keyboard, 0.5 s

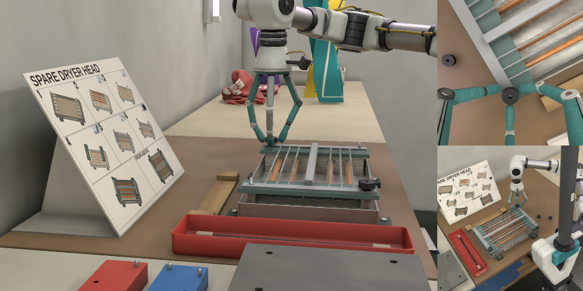R 116 259 1270, 0 100 0, -94 0 -35, 34, tips 0 -23 199, 20 12 200, -20 11 199. Camera 325, 0 21 98, 100 0 0

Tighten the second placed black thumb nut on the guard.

> s1 x5 thumb 0 4 1 index -5 -3 0 middle 4 -2 -1
